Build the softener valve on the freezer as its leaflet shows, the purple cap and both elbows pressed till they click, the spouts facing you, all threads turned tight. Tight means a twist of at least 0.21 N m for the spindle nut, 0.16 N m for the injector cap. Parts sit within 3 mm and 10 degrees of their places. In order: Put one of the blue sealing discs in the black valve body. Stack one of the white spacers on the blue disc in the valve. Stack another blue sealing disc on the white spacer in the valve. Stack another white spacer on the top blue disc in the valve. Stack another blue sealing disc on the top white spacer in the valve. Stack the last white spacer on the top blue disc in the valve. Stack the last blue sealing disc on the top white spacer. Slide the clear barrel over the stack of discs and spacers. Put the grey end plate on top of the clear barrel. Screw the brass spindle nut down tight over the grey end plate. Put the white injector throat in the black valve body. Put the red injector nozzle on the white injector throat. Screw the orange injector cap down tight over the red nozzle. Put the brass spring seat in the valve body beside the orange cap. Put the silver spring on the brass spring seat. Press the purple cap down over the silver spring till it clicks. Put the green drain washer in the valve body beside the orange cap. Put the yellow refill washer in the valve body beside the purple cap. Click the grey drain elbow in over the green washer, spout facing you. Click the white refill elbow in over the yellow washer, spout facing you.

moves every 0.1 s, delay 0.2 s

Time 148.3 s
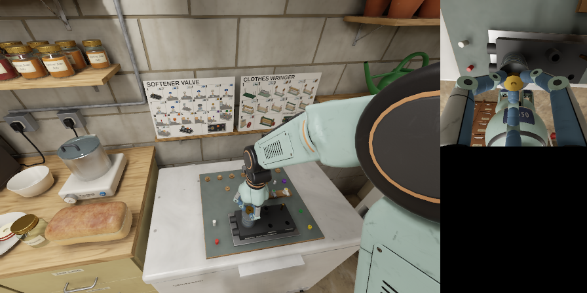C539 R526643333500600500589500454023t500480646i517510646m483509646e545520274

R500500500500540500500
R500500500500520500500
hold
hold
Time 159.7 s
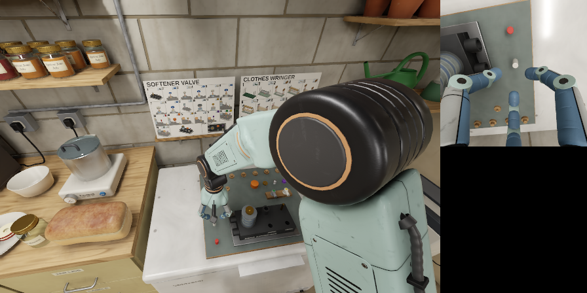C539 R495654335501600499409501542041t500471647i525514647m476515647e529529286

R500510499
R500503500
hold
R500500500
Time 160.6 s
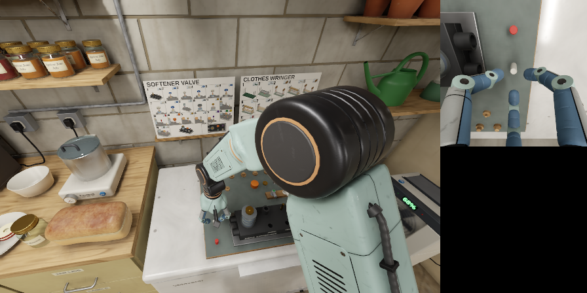C539 R494660335501600500406501534032t500477647i521512647m480513647e526532289

R500517500t500501500i498499500m501499500
R500510500t500503499i497498499m503498499
R500505500t500504499i495497498m505497498
Rt500499501i501500501m499500501
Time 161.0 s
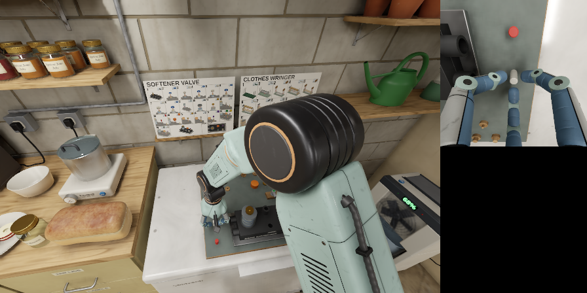C539 R494668335501600500406501534024t500480646i517510646m483510646e524535293

hold
Rt500497501
Rt500505500i497498500m504498500
Ri496498500
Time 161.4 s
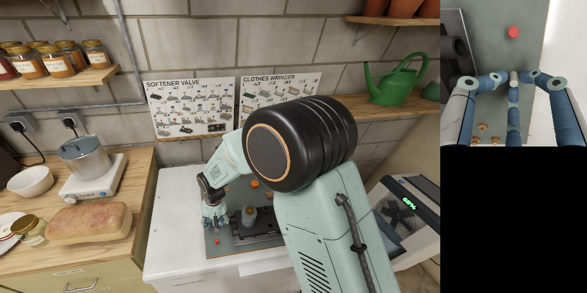C539 R494669335501600500406501534023t500480647i517510646m483510647e524536293

Rt500505500i496498500m505497500
Rt500505500i496498500m504497500
Rt500505500i496498500m504497500
Rt500505500i496498500m505497500
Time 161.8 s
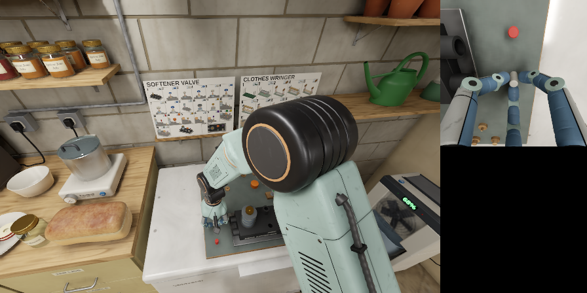C539 R494669335501600500406501534014t500485647i514508647m488507647e524536293

Rt500502499i498499499m503499499
Rt500504497i494496496m507496496
R500500500
R500497500m506497496
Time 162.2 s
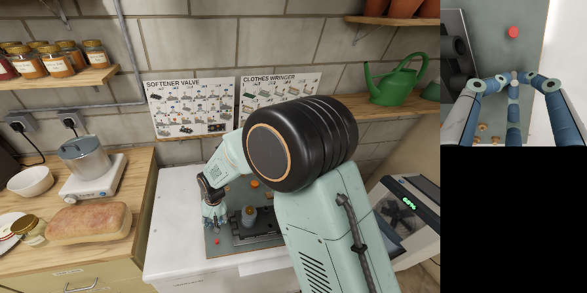C539 R494669335501600500406500534010t500488647i512507647m489506648e524536293

R500492500i495498498m505497497
R501483500500499500500
R503474500500497500500
R508463501500494500500
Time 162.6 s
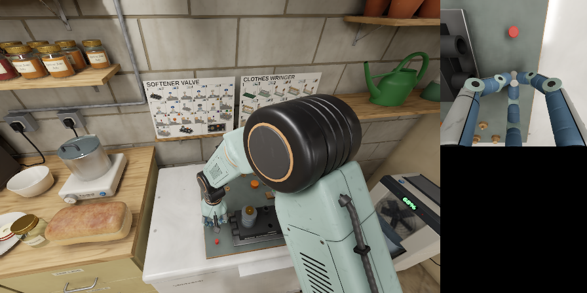C539 R494666335501600500406501534009t500488646i512507646m490506647e525534291

R515456502499491500500
R523457503499490500500
R530461504500489500500
R536466505500489500500
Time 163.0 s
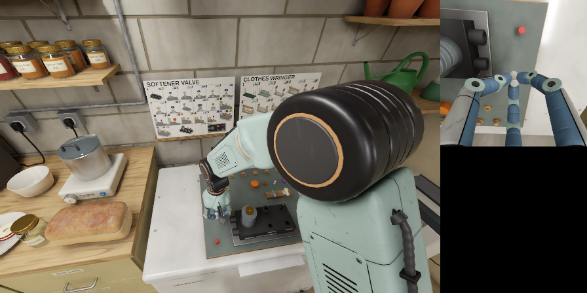C539 R499650336500600500403500524009t500488646i512507646m490506647e534525282

R541472506500489500500
R545480506500489499500
R548486507500489499500
R548495507499489499500
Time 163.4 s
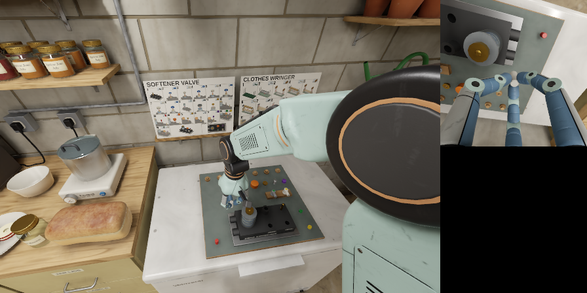C539 R515636339499600500400499508009t500488646i512507646m490506647e543520274

R548504507500489499500
R544515507500490499500
R536525506500491499500
R524530504500493499500
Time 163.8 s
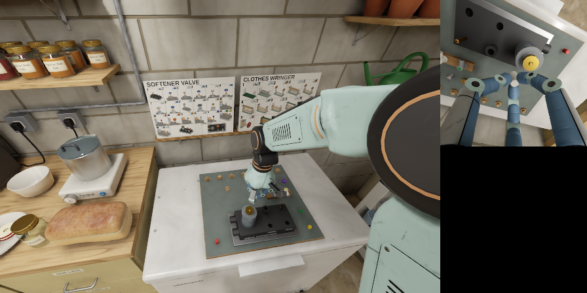C539 R536635342499600500400499492009t500488646i512507646m490506647e548520275

R513528502500495499500
R505521500
R501512499
R499505500
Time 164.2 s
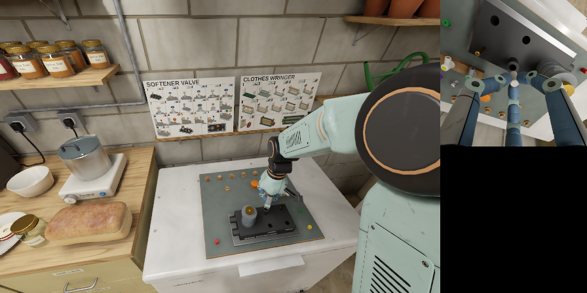C539 R545647343500600499402500482009t500488646i512507646m490506647e549523282

R499502500
hold
hold
R500500500
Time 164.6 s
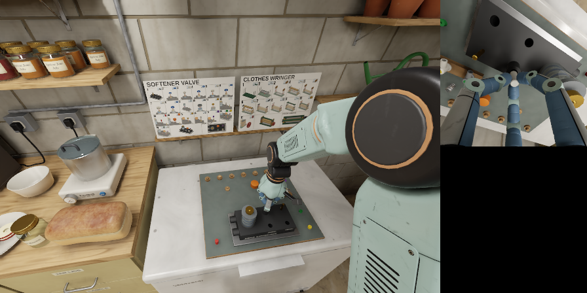C539 R545649343500600499402500482009t500488646i512507646m490506647e549524283

R500502500i494497497
R500506500
R500509500
R500509500
R500508500
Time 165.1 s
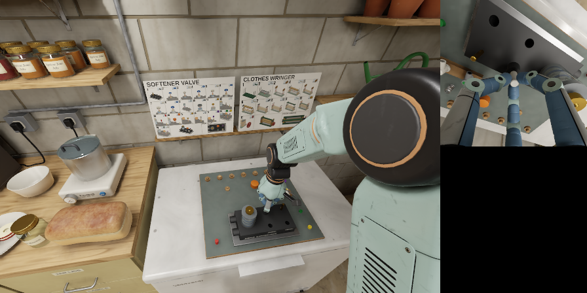C539 R545651343500600499402500483009t500488646i512507646m490506647e549525285

hold
hold
R500500500
hold
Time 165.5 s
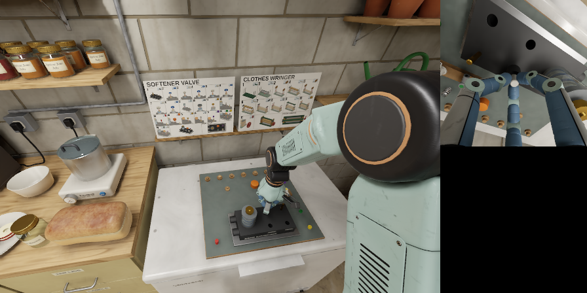C539 R545653343500600499402500483009t500488646i512507646m490506647e549525286

Rt500503499i496498498m504497498
R500499500t500501499i499499499m501499499
Rt500499500i501501500m499501500
R500498500t500497500i503502500m497502500
R500496500t500495500i504503500m496503500
R499486500t500493500i506503500m494504500
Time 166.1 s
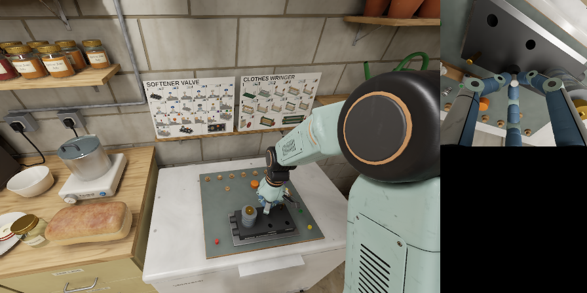C539 R545653343500600499402500483012t500487646i513507646m489506647e549525286

R495475498i503502500m495503500
R486468493
R476468487
R465475482
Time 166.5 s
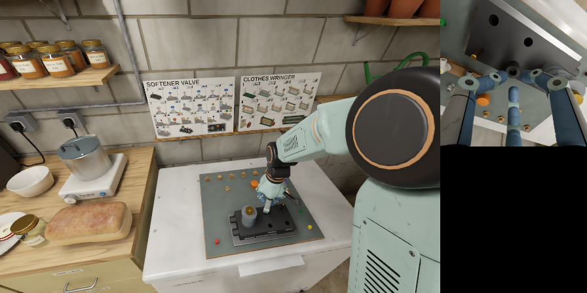C539 R543646343500600499402500483024t500480646i518510646m483510647e548522279

R458485478
R454494477500500501500
R453502476
R453510477
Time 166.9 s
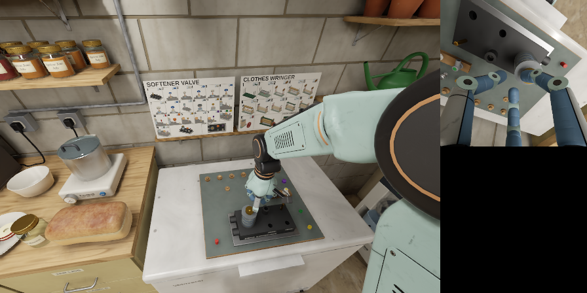C539 R528636335501600500402501483025t500479646i518510646m482510647e546518269

R456517478
R459525479
R462532481
R471538486
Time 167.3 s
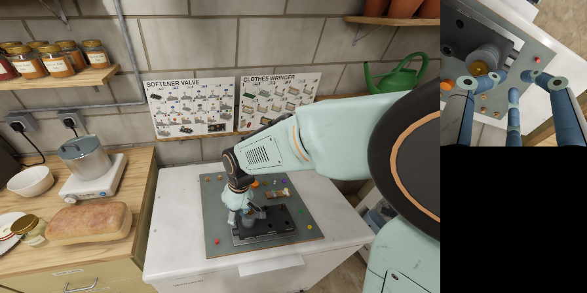C539 R509641324501600500402501483025t500479646i518510646m482510647e540519270

R480539491
R490531495
R497521498
R500511499
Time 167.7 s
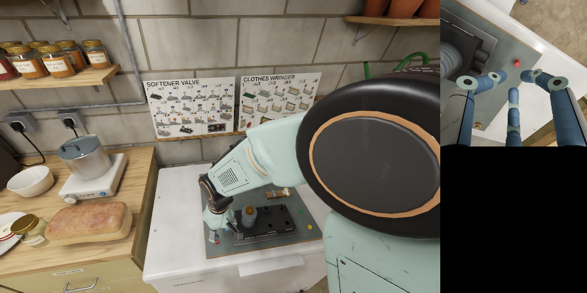C539 R498657318501600500402501483025t500479646i518510646m482510647e530525279

hold
hold
hold
R501506500
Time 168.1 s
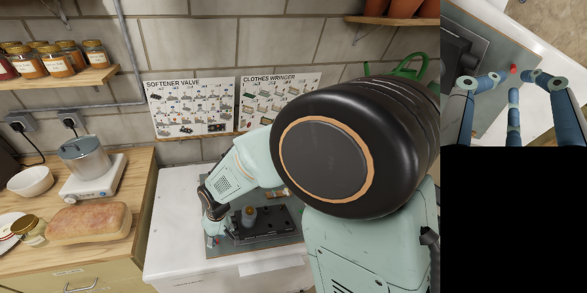C539 R497661318500600500402500483025t500479646i518510646m482510647e529526281

R501513500
R500518500
R500520500
R500517500
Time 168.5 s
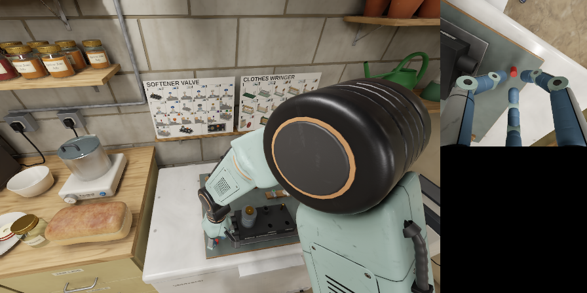C539 R498665318500600500402500482025t500479646i518510646m482510647e527528284

R500511500
R500505500
hold
hold
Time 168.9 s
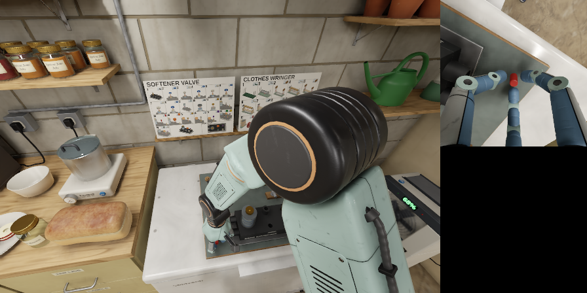C539 R498671318500600500402500482025t500479646i518510646m482510647e525531287

Rt500505500i496498500m505497500
hold
Rt500505500i496498500m505497500
Rt500505500i496497500m505497500
Rt500505500i496497500m505497500
